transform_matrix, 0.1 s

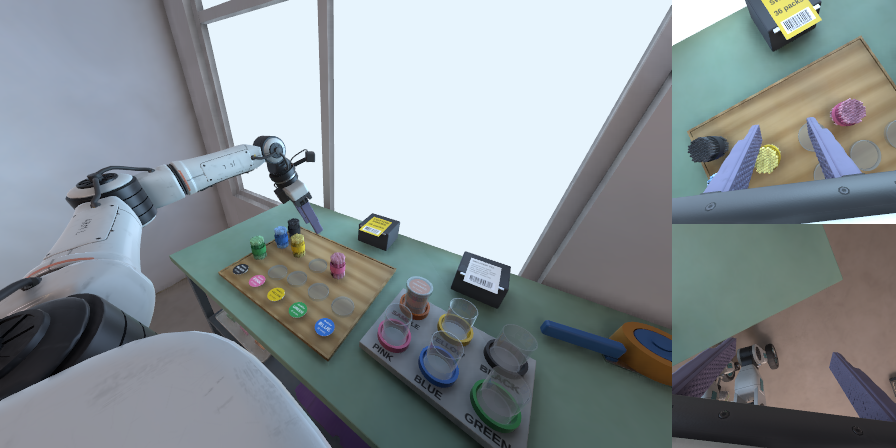R 329 -400 273, 0 0 -100, -42 -91 0, 128. L 488 558 140, 38 -8 -92, -19 -98 1, 62. Base. Camera 131 66 503, 58 63 -52, 73 -68 0
right matrix: 0.908 -0.420 -0.001 0.329 -0.420 -0.908 -0.003 -0.400 0.001 0.003 -1.000 0.273; gripper: 0.128
left matrix: 0.905 -0.190 0.380 0.488 -0.171 -0.982 -0.085 0.558 0.390 0.012 -0.921 0.140; gripper: 0.062
base: 0.000 0.000 0.000

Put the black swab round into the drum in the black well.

right matrix: 0.908 -0.420 -0.001 0.330 -0.420 -0.908 -0.004 -0.400 0.000 0.004 -1.000 0.273
left matrix: 0.891 -0.112 0.440 0.495 -0.099 -0.994 -0.052 0.609 0.443 0.003 -0.897 0.140
